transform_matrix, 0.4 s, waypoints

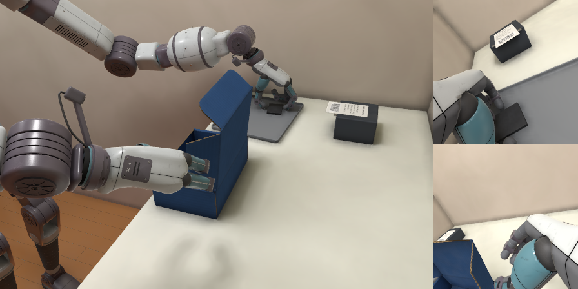R 847 37 987, -16 75 -64, 98 22 1, 34, tips 22 30 153, 30 85 155, 6 85 154. L 739 664 813, 1 0 -100, -95 -32 -1, 36, tips 23 -19 141, 23 -97 143, 9 -54 93. Base. Camera 1195 -364 1370, -48 70 -53, 84 54 -5
right matrix: -0.143 0.976 -0.163 0.847 0.622 0.217 0.752 0.037 0.769 0.006 -0.639 0.987; gripper: 0.034; thumb: 0.022 0.030 0.153; index: 0.030 0.085 0.155; middle: 0.006 0.085 0.154
left matrix: 0.319 -0.948 0.009 0.739 -0.948 -0.319 -0.002 0.664 0.004 -0.008 -1.000 0.813; gripper: 0.036; thumb: 0.023 -0.019 0.141; index: 0.023 -0.097 0.143; middle: 0.009 -0.054 0.093
base: 0.000 0.000 0.000

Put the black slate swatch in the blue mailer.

right matrix: -0.142 0.976 -0.164 0.847 0.623 0.217 0.752 0.037 0.769 0.005 -0.639 0.986; index: 0.030 0.085 0.154
left matrix: 0.318 -0.948 0.009 0.739 -0.948 -0.318 -0.002 0.664 0.005 -0.007 -1.000 0.806; gripper: 0.032; thumb: 0.024 -0.023 0.135; index: 0.024 -0.094 0.137; middle: 0.009 -0.054 0.092
